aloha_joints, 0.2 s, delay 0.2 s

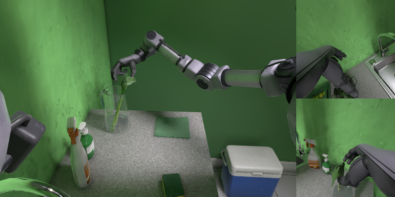R joints 55 46 57 83 -85 -18, 626 -507 1165, 13 59 -80, 94 18 28, 49, tips 15 15 124, 23 79 125, 5 79 125, -11 40 66, -27 37 60. L joints -22 145 69 -23 49 164, 592 425 1385, 0 0 -100, -100 0 0, 96, tips 15 12 123, 26 -105 124, 5 -106 125, -16 -106 122, -40 -102 103. Torso joints 497. Camera 422 448 1608, 8 -87 -49, -100 -8 -2
[-0.387, 2.531, 1.205, -0.397, 0.861, 2.867, 1.00, 0.015, 0.012, 0.123, 0.026, -0.105, 0.124, 0.005, -0.106, 0.125, -0.016, -0.106, 0.122, -0.040, -0.102, 0.103, 0.955, 0.804, 1.001, 1.448, -1.486, -0.306, 0.51, 0.015, 0.015, 0.124, 0.023, 0.079, 0.125, 0.005, 0.079, 0.125, -0.011, 0.040, 0.066, -0.027, 0.037, 0.060, 0.497]

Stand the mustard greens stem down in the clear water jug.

[-0.387, 2.531, 1.204, -0.398, 0.862, 2.868, 1.00, 0.015, 0.012, 0.123, 0.026, -0.105, 0.124, 0.005, -0.106, 0.125, -0.016, -0.106, 0.122, -0.040, -0.102, 0.103, 0.985, 0.926, 0.955, 1.538, -1.571, -0.338, 0.52, 0.015, 0.014, 0.124, 0.024, 0.079, 0.125, 0.005, 0.078, 0.125, -0.012, 0.041, 0.065, -0.027, 0.038, 0.059, 0.497]
